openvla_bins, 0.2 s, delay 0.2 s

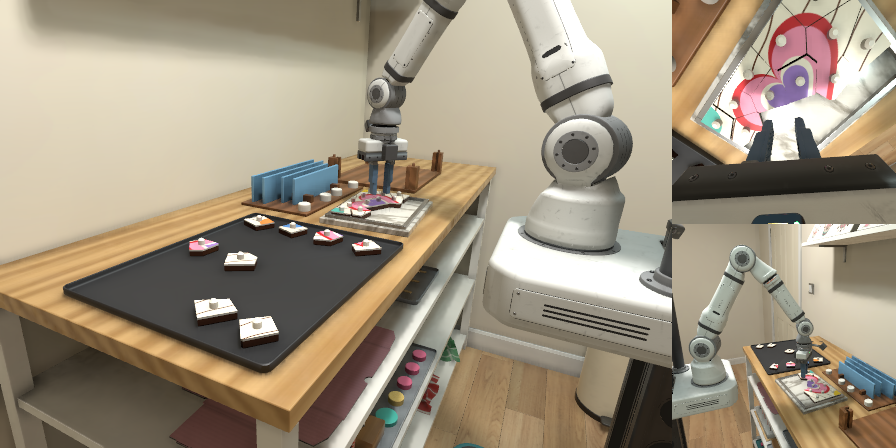R 108 -86 1064, -4 95 31, 92 -9 38, 26. Base. Camera 1200, 4 -95 -31

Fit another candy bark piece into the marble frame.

109 137 100 127 129 128 61 128 128 128
